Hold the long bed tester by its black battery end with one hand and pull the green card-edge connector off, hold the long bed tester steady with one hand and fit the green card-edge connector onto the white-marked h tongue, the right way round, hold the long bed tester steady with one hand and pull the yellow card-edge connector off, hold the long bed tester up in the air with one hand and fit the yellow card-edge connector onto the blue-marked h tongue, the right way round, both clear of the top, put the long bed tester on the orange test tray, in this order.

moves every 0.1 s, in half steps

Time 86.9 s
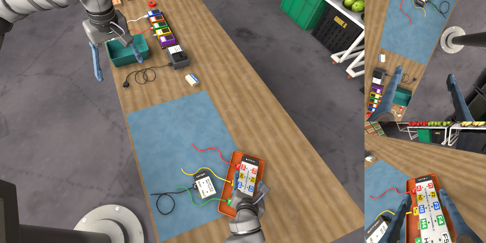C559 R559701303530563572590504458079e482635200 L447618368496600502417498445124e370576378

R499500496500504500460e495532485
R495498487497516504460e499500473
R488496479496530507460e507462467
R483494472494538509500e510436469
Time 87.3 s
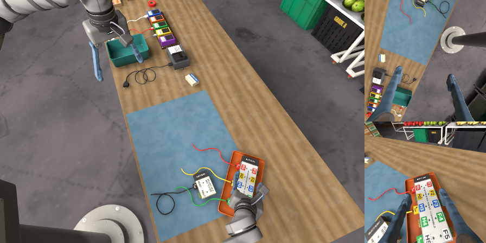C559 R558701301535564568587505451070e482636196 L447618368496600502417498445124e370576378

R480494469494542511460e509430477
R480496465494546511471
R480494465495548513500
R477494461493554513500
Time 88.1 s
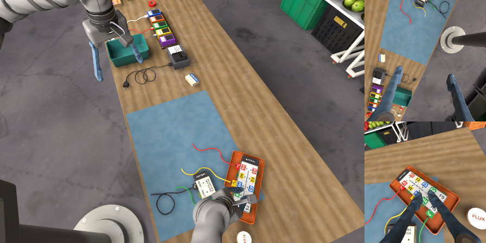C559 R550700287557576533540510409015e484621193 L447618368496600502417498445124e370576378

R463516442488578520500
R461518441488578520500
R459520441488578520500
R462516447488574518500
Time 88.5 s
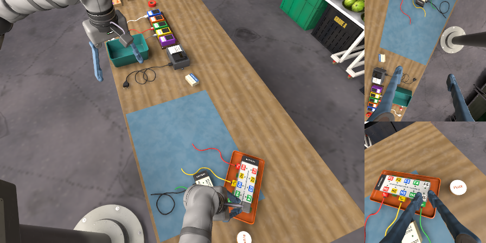C559 R544702277556583502495506400015e483617202 L447618368496600502417498445124e370576378

R466514456491562516500
R475512471493544513500
R485508483
hold
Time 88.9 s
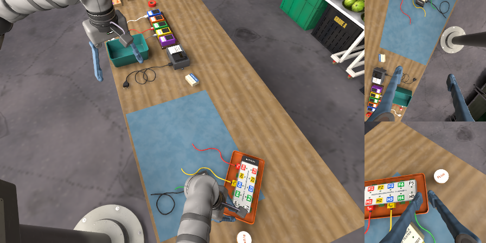C559 R540704271548586485467501406015e483617208 L447618368496600502417498445124e370576378

R496502499498502502500
R500500500
hold
R500500500
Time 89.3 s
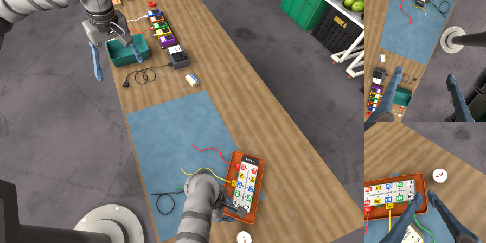C559 R539705271547587483465500406015e483617209 L447618368496600502417498445124e370576378

R498512500
R498526500500502500500
R498540500
R498546500
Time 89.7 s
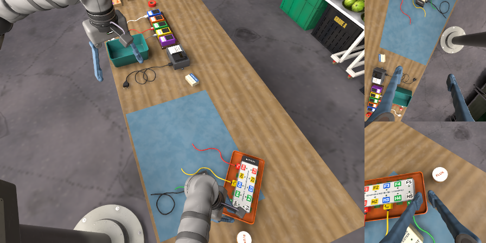C559 R539708271547587482465500406015e483619210 L447618368496600502417498445124e370576378

R498542500
R498534500
R500520500
hold
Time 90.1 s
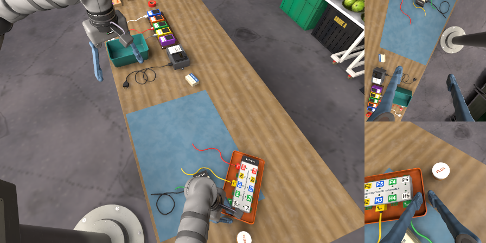C559 R539714270547587482464500407015e482623211 L447618368496600502417498445124e370576378

hold
R500502500500500500485
hold
hold
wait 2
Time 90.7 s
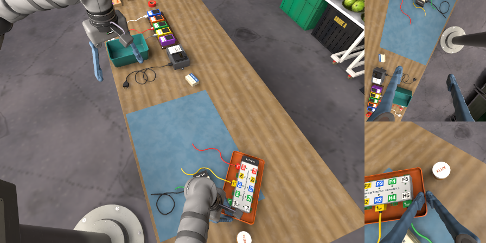C559 R539714271547587482465500406004e482624211 L447618368496600502417498445124e370576378

R500500500
hold
R510500502500496500500
R524500503500492500500
R548500504500482500500
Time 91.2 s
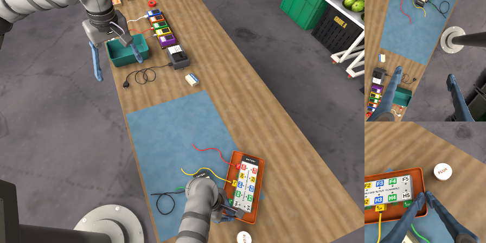C559 R541715271547587483467500406002e482624211 L447618368496600502417498445124e370576378

R566500505500476500500
R580500508500470498500
R584500509502466498500
R586500509500464498500
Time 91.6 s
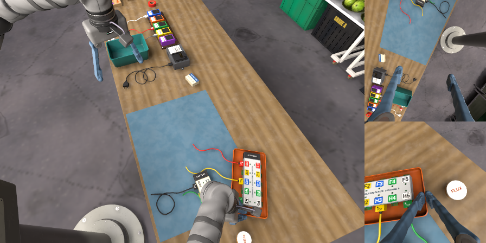C559 R552715272548587490481499402002e482627211 L447618368496600502417498445124e370576378

R584500507500466498500
R570500506500470498500
R554500505500478498500
R532500502
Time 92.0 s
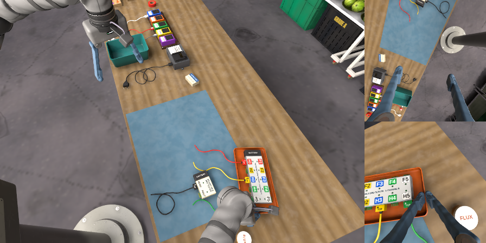C559 R565715273549587500501500400002e481631213 L447618368496600502417498445124e370576378

R516500501500494498500
hold
hold
hold
R500500500500502498510
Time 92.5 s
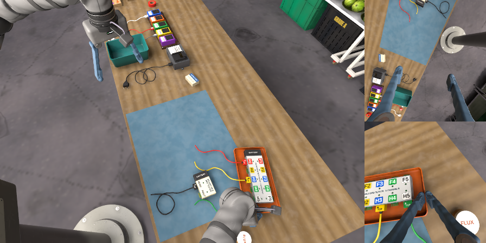C559 R566715273549587501503500400002e481631214 L447618368496600502417498445124e370576378

hold
hold
hold
R500500500
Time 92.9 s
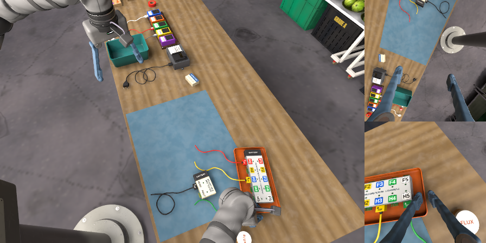C559 R566714273550587501502500400015e481631214 L447618368496600502417498445124e370576378

R500492500 L500500500
R500480500
R500456500
R496434499
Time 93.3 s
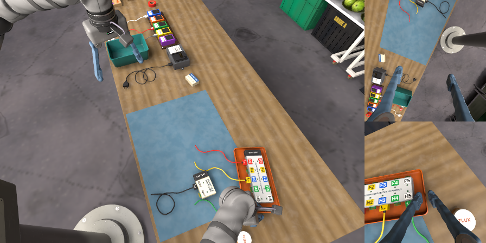C559 R566710273550586501502500400016e481629213 L447618368496600502417498445124e370576378

R490414500
R482402498500500502540
R476396499500500502540
R474396499500500502540
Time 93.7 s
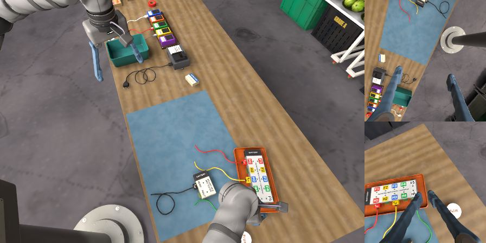C559 R563694273550586501502500400018e483619207 L447618368496600502417498445124e370576378

R476412499500500500540e498434477
R482434500500500500540
R488462500500500502540
R494482499500500502540
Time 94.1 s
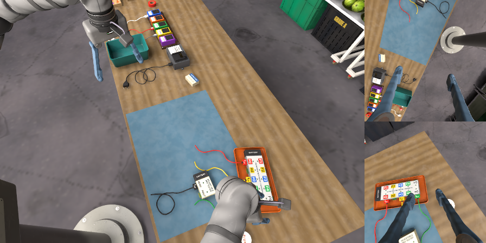C559 R560683273550587501502500400069e483610204 L447618368496600502417498445124e370576378

R498494498500500502540
R500498500500500500540
R500500500500500500525
hold
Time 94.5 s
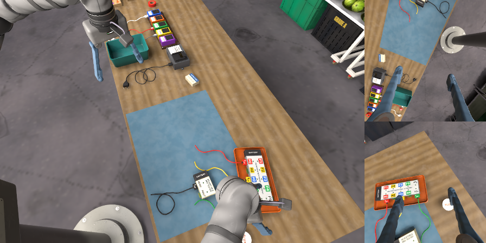C559 R560682273550587501502500400124e483609204 L447618368496600502417498445124e370576378

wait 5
R502502500
hold
hold
hold
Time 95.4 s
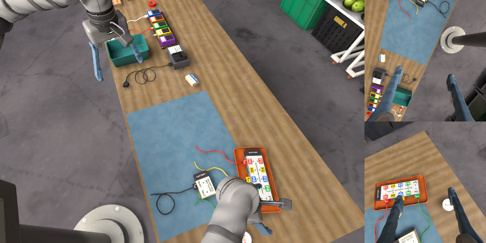C559 R560683273550587501502500400124e483609204 L447618368496600502417498445124e370576378

hold
hold
hold
hold
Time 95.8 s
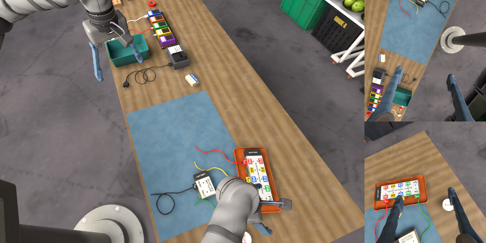C559 R560683273550587501502500400124e483609204 L447618368496600502417498445124e370576378

hold
hold
hold
hold
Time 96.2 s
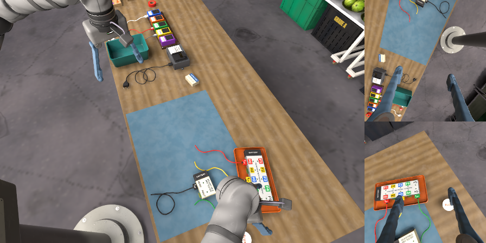C559 R560683273550587501502500400124e483609204 L447618368496600502417498445124e370576378

done
